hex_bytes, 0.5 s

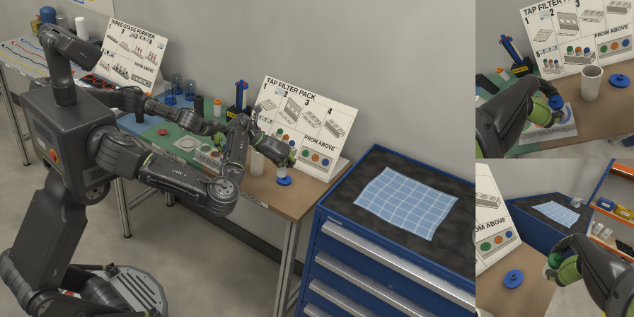R 194 932 1229, 29 92 26, 89 -16 -42, 26, tips 16 24 124, 24 64 125, 6 66 125, -10 43 56, -22 42 51. L -3 1002 1397, 38 92 -10, -48 10 -87, 27, tips 15 -24 124, 24 -67 125, 6 -66 125, -10 -43 56, -22 -42 51. Base. Camera 1945, 2 60 80, 100 -4 0

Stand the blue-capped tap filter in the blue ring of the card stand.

800800800800800800E0680080080080080080080080080080080080080080080078285393F8987EE83FDEB800800800800800800800800800800800800800800800800800800
